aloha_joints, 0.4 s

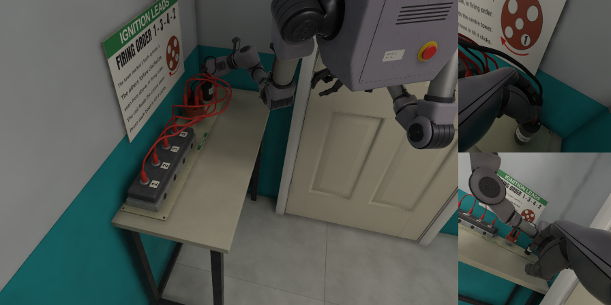R joints -30 -8 138 61 -73 -60, 297 -41 1009, 24 58 -77, 46 63 62, 28, tips 14 25 124, 22 69 125, 5 68 126, -11 40 66, -27 38 60. L joints 21 -8 62 -70 -62 150, 633 326 975, 79 22 -58, 27 -96 0, 9, tips 15 -36 124, 22 -61 126, 5 -58 126, -12 -43 56, -28 -40 51. Torso joints 573. Base. Camera -634 559 1647, 71 -19 -68, -25 -97 1
[0.364, -0.139, 1.078, -1.227, -1.087, 2.625, 0.09, 0.015, -0.036, 0.124, 0.022, -0.061, 0.126, 0.005, -0.058, 0.126, -0.012, -0.043, 0.056, -0.028, -0.040, 0.051, -0.521, -0.140, 2.405, 1.072, -1.280, -1.039, 0.30, 0.014, 0.025, 0.124, 0.022, 0.069, 0.125, 0.005, 0.068, 0.126, -0.011, 0.040, 0.066, -0.027, 0.038, 0.060, 0.573, 0.000, 0.000, 0.000]

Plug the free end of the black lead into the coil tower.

[0.367, -0.135, 1.041, -1.239, -1.073, 2.659, 0.00, 0.022, -0.073, 0.104, 0.020, -0.038, 0.116, 0.005, -0.038, 0.114, -0.012, -0.043, 0.056, -0.028, -0.040, 0.051, -0.521, -0.139, 2.406, 1.072, -1.280, -1.039, 0.30, 0.015, 0.025, 0.124, 0.023, 0.069, 0.125, 0.005, 0.068, 0.126, -0.011, 0.040, 0.066, -0.027, 0.038, 0.059, 0.573, 0.000, 0.000, 0.000]
